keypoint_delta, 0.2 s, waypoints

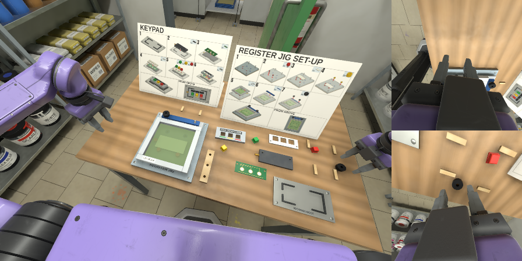R 547 513 198, 0 100 -1, -22 1 98, 46. L -325 442 317, 0 100 0, 43 0 90, 36. Base. Head 8 57. Camera 1455, 0 84 54, 100 0 0

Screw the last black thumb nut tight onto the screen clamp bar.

R500501500501501502501501502 L500500500 B500500500
